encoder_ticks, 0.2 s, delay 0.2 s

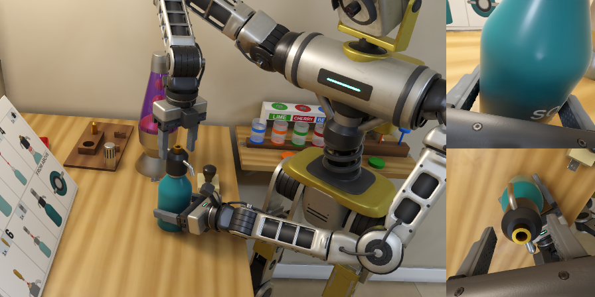R joints -34 121 27 135 -79 64 159, 313 -261 218, 1 -1 -100, -98 18 -2, 64. L joints 30 -1 -82 74 -108 5 -43, 315 -272 52, 18 -96 -23, -98 -18 0, 82. Torso joints 468. Base. Camera 901 313 728, -68 -52 -52, -65 75 11
1662,3428,2354,3579,1146,2781,3852,64,2387,2037,1111,2889,817,2108,1560,82,468,0,0,2048

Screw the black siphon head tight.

1656,3408,2385,3578,1152,2815,3341,64,2387,2036,1111,2888,818,2109,1560,70,468,0,0,2048
